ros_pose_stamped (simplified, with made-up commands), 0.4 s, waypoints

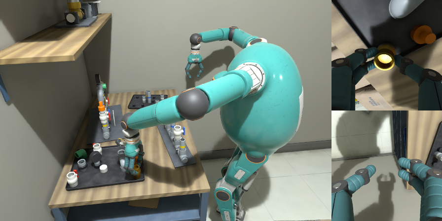R 397 -248 204, 0 0 -100, 87 50 1, 38, tips 0 -28 145, 12 27 147, -12 27 146. L 367 516 56, 0 0 -100, 1 -100 0, 23, tips 0 18 144, 12 -22 146, -12 -21 146. Base. Camera -93 1102 745, 41 -77 -49, -89 -45 -3
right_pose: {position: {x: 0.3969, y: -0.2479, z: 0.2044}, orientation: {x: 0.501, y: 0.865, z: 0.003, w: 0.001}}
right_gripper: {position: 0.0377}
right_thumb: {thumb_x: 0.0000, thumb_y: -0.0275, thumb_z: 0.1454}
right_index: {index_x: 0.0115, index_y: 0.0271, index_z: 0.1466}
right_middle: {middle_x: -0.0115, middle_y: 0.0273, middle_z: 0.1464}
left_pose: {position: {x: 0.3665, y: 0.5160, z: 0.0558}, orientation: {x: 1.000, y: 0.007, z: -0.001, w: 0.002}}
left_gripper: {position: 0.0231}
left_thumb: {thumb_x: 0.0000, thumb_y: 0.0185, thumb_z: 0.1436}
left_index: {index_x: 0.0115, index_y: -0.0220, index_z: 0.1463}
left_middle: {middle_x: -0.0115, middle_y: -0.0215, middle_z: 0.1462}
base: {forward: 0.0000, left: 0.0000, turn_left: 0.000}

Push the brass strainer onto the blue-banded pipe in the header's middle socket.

right_pose: {position: {x: 0.3968, y: -0.2479, z: 0.2043}, orientation: {x: 0.501, y: 0.865, z: 0.003, w: 0.001}}
right_gripper: {position: 0.0373}
right_thumb: {thumb_x: 0.0000, thumb_y: -0.0274, thumb_z: 0.1454}
right_index: {index_x: 0.0115, index_y: 0.0270, index_z: 0.1466}
right_middle: {middle_x: -0.0115, middle_y: 0.0272, middle_z: 0.1465}
left_pose: {position: {x: 0.3665, y: 0.5159, z: 0.0639}, orientation: {x: 1.000, y: 0.006, z: -0.001, w: 0.002}}
left_gripper: {position: 0.0085}
left_thumb: {thumb_x: 0.0000, thumb_y: -0.0081, thumb_z: 0.1298}
left_index: {index_x: 0.0115, index_y: 0.0037, index_z: 0.1361}
left_middle: {middle_x: -0.0115, middle_y: 0.0037, middle_z: 0.1360}
